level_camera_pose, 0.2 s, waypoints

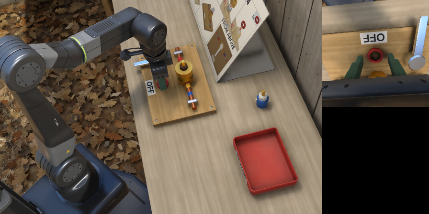R -147 1041 759, 0 100 0, -20 0 98, 54. Base. Camera 1090, -12 84 53, 99 14 0
R463760440500600500480500598054 B500500500

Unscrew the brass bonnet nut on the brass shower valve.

R463749440500600500497500600054
